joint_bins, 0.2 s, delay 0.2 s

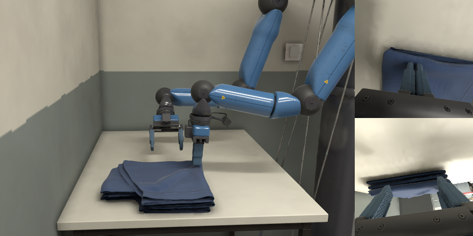R joints 17 11 81 46 -89 -85, 548 -193 77, 27 67 -69, -93 37 0, 94. L joints -27 21 80 0 -97 5, 526 -10 77, 6 -2 -100, 37 93 0, 6. Torso joints 737. Base. Camera 1064 936 466, -43 -87 -22, -90 44 1

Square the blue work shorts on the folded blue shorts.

128 128 128 128 128 128 255 135 131 128 129 127 121 0 128 128 128 128
